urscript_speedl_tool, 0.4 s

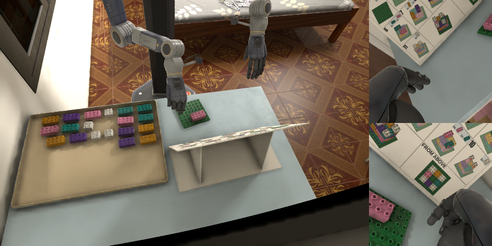R 1 756 571, -9 99 -5, 25 -3 -97, 22, tips 16 21 124, 15 72 125, 6 43 74, -10 40 66, -21 39 59. L 311 704 768, 0 100 0, -3 0 100, 96, tips 15 12 123, 21 -106 124, 4 -106 125, -12 -107 122, -28 -104 102. Base. Camera 836, 3 84 55, 100 -4 0

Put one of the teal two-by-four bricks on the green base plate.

speedl(in_tool([-0.208, -0.027, 0.030, 0.03, -0.13, 0.05]), a=5) # right
rq_move(197) # right
set_thumb([0.000, 0.000, 0.000]) # right
set_index([0.000, 0.000, 0.000]) # right
set_middle([0.000, 0.000, 0.000]) # right
set_ring([0.000, 0.000, 0.000]) # right
set_little([0.000, 0.000, 0.000]) # right
speedl(in_tool([0.000, 0.000, 0.000, 0.00, 0.00, 0.00]), a=5) # left
rq_move(0) # left
set_thumb([0.000, 0.000, 0.000]) # left
set_index([0.000, 0.000, 0.000]) # left
set_middle([0.000, 0.000, 0.000]) # left
set_ring([0.000, 0.000, 0.000]) # left
set_little([0.000, 0.000, 0.000]) # left
set_base([0.000, 0.000, 0.000])
